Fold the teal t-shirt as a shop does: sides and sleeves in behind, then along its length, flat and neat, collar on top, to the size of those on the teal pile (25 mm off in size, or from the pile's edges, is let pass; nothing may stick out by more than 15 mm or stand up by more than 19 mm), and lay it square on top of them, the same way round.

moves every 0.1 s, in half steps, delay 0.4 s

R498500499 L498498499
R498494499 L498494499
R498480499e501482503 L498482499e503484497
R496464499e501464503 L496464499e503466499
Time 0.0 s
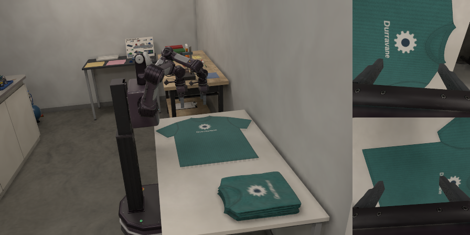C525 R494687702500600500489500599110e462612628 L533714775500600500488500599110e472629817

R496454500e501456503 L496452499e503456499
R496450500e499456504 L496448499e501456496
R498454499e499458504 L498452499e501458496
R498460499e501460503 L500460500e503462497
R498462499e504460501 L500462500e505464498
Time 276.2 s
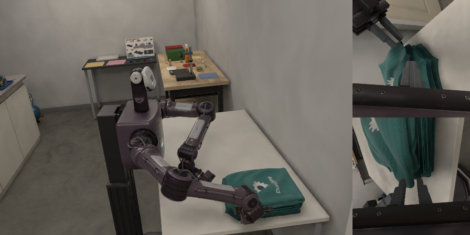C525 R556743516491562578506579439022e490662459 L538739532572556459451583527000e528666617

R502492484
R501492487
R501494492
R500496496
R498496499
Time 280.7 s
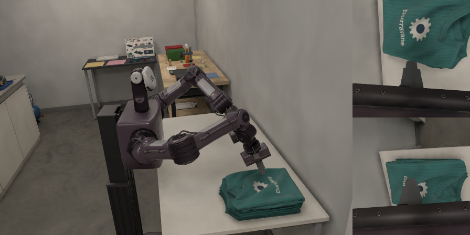C525 R582699519537593504408537489000e498635472 L576699568537593504408537489000e515619629

R479526505501492498500e490508487 L478526500501508498500
R473534504501488496500e485518479 L471536497499514497500
R470538505501484496500 L469540496500516496500
R467542506501484496500 L468544498500516496500
R467546506501484496500 L468548498499516497500
R467546508501484496500 L467550497499516497500
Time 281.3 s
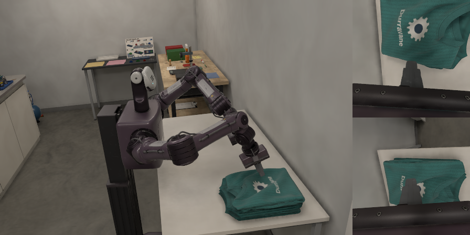C525 R580702520537593505408538486000e496635470 L574702567538592504408538492000e515619630

R467546508501482496500 L467548497500516496500
R465544506501482496500 L465548497500518496500
R465546506501484496500 L465548497500518496500
R465546508501484496500 L465546497498516495500
R465546506501484496500e482522486 L467548497499516497500
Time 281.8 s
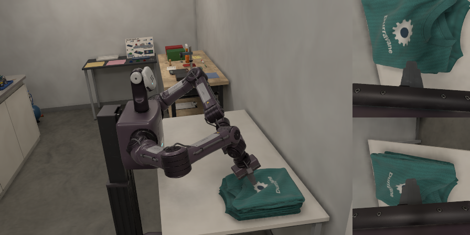C525 R572715521539591512413541474000e490642463 L566715566541591497409541506000e518623634

R469546507501484496500e482518486 L469548496499516497500
R472548506501484496500e487522490 L472550495500516496500
R479548505501488496500e490522492 L479550498499512497500
R485546505501492498500e501516498 L486548499498506499500
R491544505 L494544500
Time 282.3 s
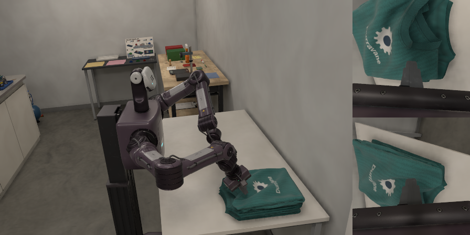C525 R563728522540590520420544461000e484650457 L557728565544589490413545520000e521627635

R498540506 L498538499500502500500
R499532502 L502532501
R499524502 L500524500
R497512501 L497512501
R497502501
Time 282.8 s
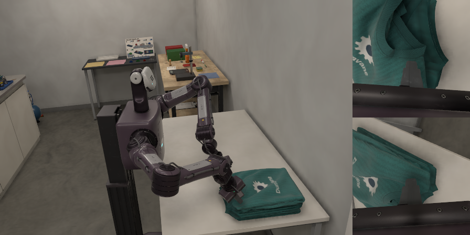C525 R558741523539589524425546453000e482654455 L553742563545588485416547527000e524634632

hold
hold
hold
L499500502
R499500502 L499502502
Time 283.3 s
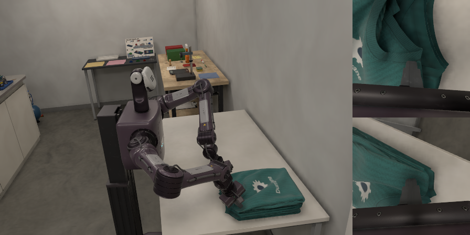C525 R558747523540589524425546453000e483656456 L553747563544588485416547528000e525638630

R499504504
R497504503 L497502501
R497504501 L497504501
R497504501
R497504501e504508501 L497502501
Re499516497 L499504502
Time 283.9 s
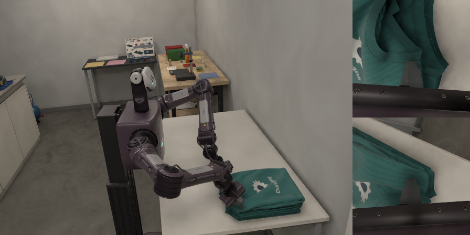C525 R559747523540589524425546453000e484656456 L553748563544588485416547528000e525638630

L497504501500500500500
L497504501
hold
hold
L496504505
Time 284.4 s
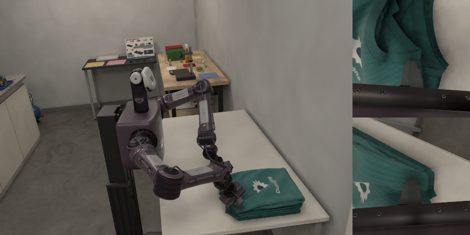C525 R558748523540588524425547453000e483658455 L553748563545588485416547528000e525638630

L495504507
L492504510
L490504513
L490504515
L490504515
L490504513
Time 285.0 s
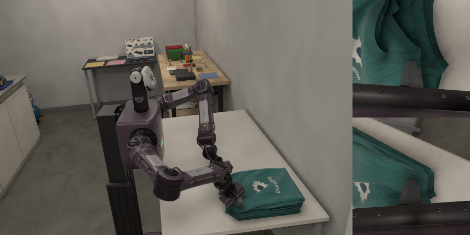C525 R559748523540588524425547453000e483659455 L553748563545588485417548528000e526638630

L490504513
L490504515
L490504515
L490504513
L489504513
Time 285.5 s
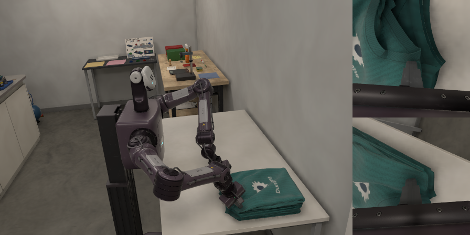C525 R559748523540588524425547453000e483659455 L552748565545588485417548528000e526637632

L488504515
L488504515
L489504513
L489504513
L489504513
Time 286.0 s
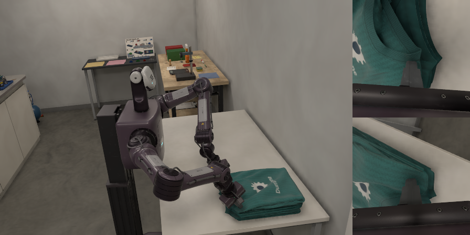C525 R559748523540588524425547453000e483659455 L550748568545588485417548528000e525637634

L491504512
L494504510
L494504510
hold
hold
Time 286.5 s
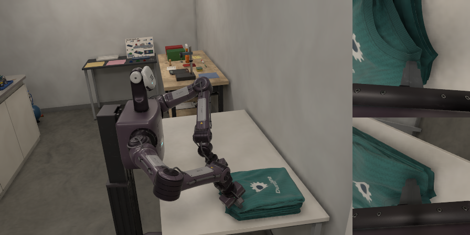C525 R559748523540588524425547453000e483659455 L548748570545588485417548528000e525636635

L496504505
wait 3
R497486501500502504510
R499470502503502508500
R505458509504502510500
R510456513506502513521
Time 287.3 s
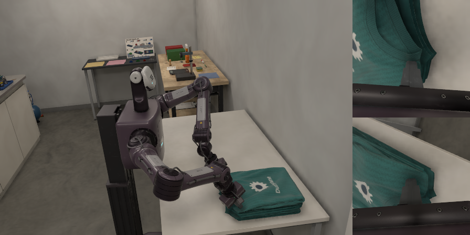C525 R558748523540588524425547453000e483659455 L547748571545588485417548528000e525636636

R518464520508504518500
R525472529508504523521
R530480538509504525500e562476544
R535484542511506526513
R538486541511506526500
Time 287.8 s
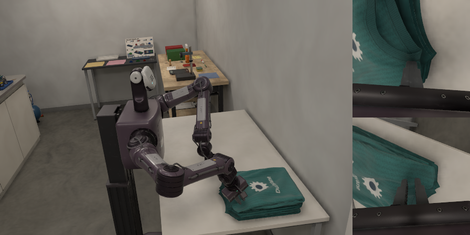C525 R560739525532591527420541457020e485656456 L547748571545588485417548528000e525636636

R537490543511504526513
R537490543510504523500
R536490544510506523511
R534494544510506523500
R534500546509504521504
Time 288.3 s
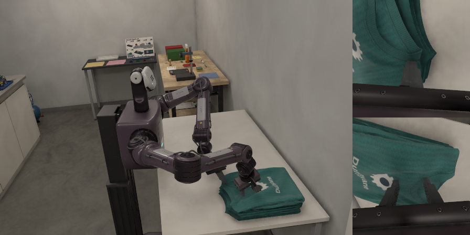C525 R570735535510593536410524464054e500651468 L547748571545588485417548528000e525636636

R532508545507502516500
R531514547504502512504
R526520543504502510500
R522524537503502508500
R516526526502502505500
